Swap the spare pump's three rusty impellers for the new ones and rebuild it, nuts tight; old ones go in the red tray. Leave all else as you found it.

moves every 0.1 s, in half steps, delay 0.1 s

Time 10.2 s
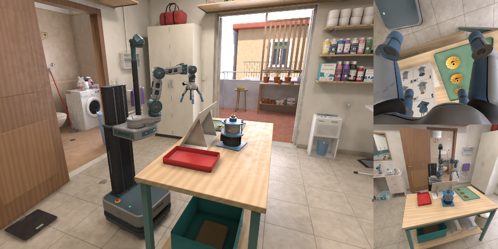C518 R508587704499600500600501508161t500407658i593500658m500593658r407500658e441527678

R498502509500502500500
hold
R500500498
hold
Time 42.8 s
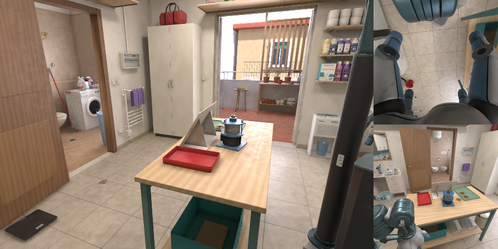C518 R684574434500600500468500595161t500406657i594500657m500594657r406500657e660533367

B549504573
B547504571
B544504568
B542503563
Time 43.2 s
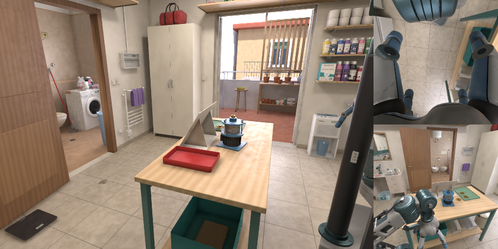C518 R679574459500600500445500584161t500406657i594500657m500594657r406500657e674533391

B539503558
B536503554
B532503549
B529502541
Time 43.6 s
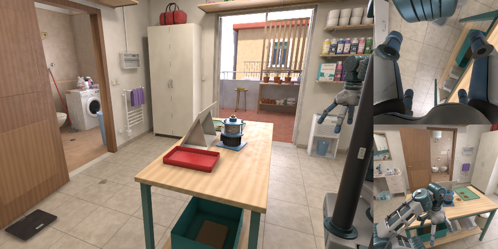C518 R671574475500600500431500573161t500406657i594500657m500594657r406500657e678533407

R502500500 B525502534
B521502529
B517501524
B513501517
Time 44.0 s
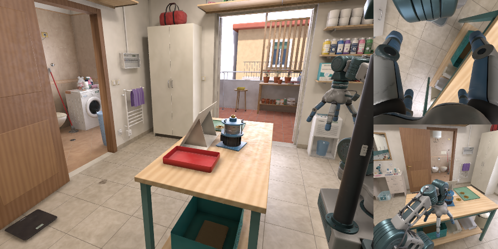C518 R667574483500600500425500566161t500406657i594500657m500594657r406500657e680533415

B509501512
B504501507
hold
hold
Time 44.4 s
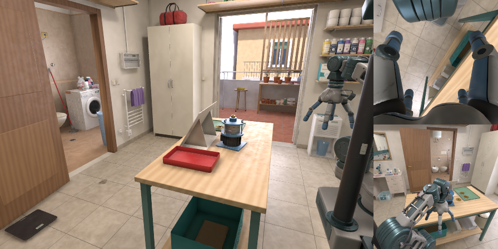C518 R665574486500600500423500564161t500406657i594500657m500594657r406500657e680533420

hold
hold
B502500500
B507500499
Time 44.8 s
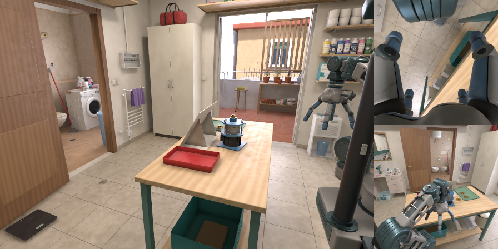C518 R665574486500600500423500564161t500406657i594500657m500594657r406500657e680533419

B515500499
B523500498
B530500494
B537499493
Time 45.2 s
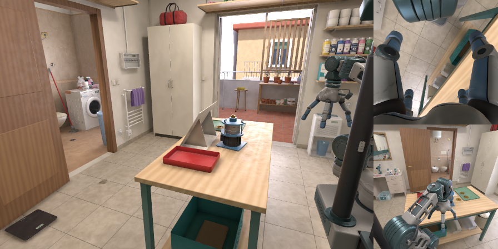C518 R666574493500600500422500563161t500406657i594500657m500594657r406500657e682533425

B544499493
B550499495
B555499496
B560498497
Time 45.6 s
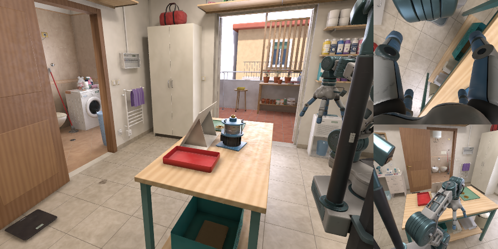C518 R673574512500600500422500563161t500406657i594500657m500594657r406500657e688533443

B564498498
B567499501
B569499503
B570499502
